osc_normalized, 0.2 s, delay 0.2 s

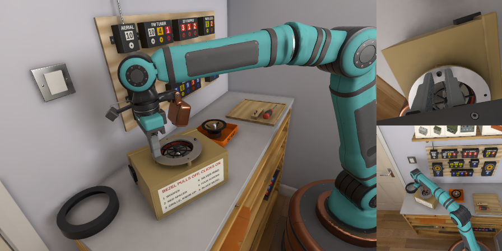R 697 451 986, 0 0 -100, 80 -60 0, 18. Camera 377 824 1301, 43 -78 -46, -90 -43 -10

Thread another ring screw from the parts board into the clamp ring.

[-0.073, -0.235, 0.005, 0.004, 0.006, 0.225, 0.67]
